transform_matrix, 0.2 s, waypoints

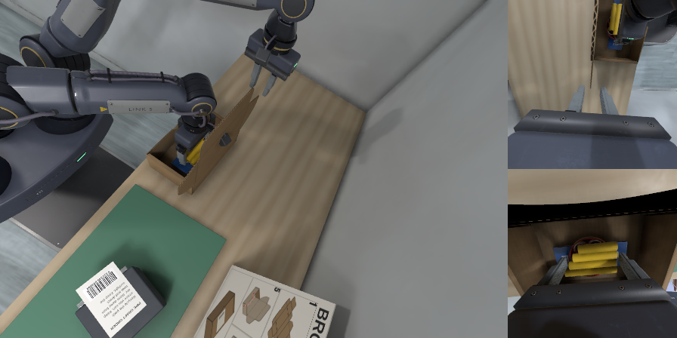R 459 238 829, 0 -1 -100, -3 -100 1, 98. L 540 396 1012, 0 -4 -100, -100 4 0, 29. Base. Camera 651 -56 1461, -2 47 -88, 84 48 24
right matrix: 1.000 -0.026 -0.001 0.459 -0.026 -1.000 -0.007 0.238 -0.001 0.007 -1.000 0.829; gripper: 0.098
left matrix: -0.036 -0.999 -0.002 0.540 -0.999 0.036 -0.037 0.396 0.037 0.000 -0.999 1.012; gripper: 0.029
base: 0.000 0.000 0.000

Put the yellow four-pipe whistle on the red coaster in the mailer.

right matrix: 1.000 -0.024 -0.004 0.459 -0.024 -1.000 -0.004 0.237 -0.004 0.004 -1.000 0.828; gripper: 0.102
left matrix: -0.036 -0.999 -0.001 0.540 -0.999 0.036 -0.036 0.396 0.036 -0.001 -0.999 1.012
